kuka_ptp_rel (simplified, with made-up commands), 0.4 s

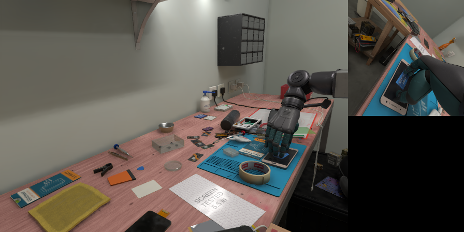R joints 9 86 21 37 -87 -99, 550 31 778, 7 0 -100, 7 100 0, 51, tips 15 14 122, 21 80 123, 4 82 123, -12 81 120, -28 83 106. Torso joints 511. Camera 403 728 1098, 63 -72 -29, -76 -65 -5

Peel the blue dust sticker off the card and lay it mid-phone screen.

PTP_REL {A1 0.29, A2 6.08, A3 2.1, A4 0.48, A5 -3.66, A6 3.68}
GRIP(85.9)
SET_thumb({thumb_x 0.0, thumb_y -11.7, thumb_z -0.2})
SET_index({index_x 0.1, index_y 12.6, index_z -2.5})
SET_middle({middle_x 0.0, middle_y 11.9, middle_z 0.1})
SET_ring({ring_x 0.0, ring_y 11.9, ring_z 0.1})
SET_little({little_x -0.1, little_y 9.4, little_z -3.4})
